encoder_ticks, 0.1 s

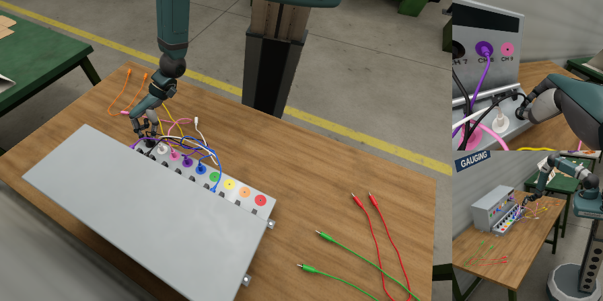R joints 27 69 96 -33 44, 627 -246 894, 45 24 -86, 50 -87 2, 0, tips 18 36 124, 17 57 125, 6 44 65. Torso joints 829. Camera 929 135 1447, -51 -20 -83, -35 94 -1
2351,2838,3140,1674,2548,0,18,36,124,17,57,125,6,44,65,829

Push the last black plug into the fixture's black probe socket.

2348,2858,3122,1685,2548,0,20,67,109,22,28,109,6,45,63,828
